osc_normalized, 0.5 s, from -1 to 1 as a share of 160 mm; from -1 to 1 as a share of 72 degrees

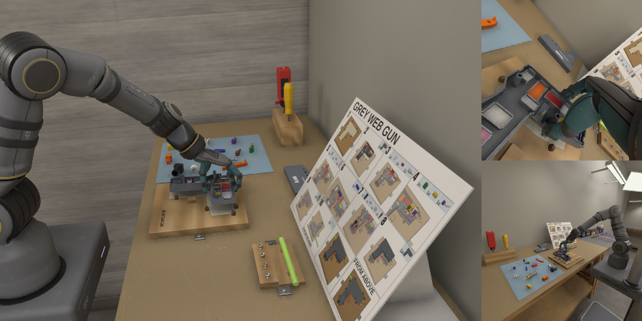R 451 220 53, 0 0 -100, 100 2 0, 59, tips 12 5 105, 17 78 107, 3 76 105. Base. Camera 444 -675 535, 6 91 -42, 99 -9 -6

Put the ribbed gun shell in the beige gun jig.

[-0.022, 0.002, -0.078, 0.070, 0.007, 0.000, -0.10, 0.000, 0.000, 0.000, 0.000, 0.000, 0.000, 0.000, 0.000, 0.000, 0.000, 0.000, 0.000]
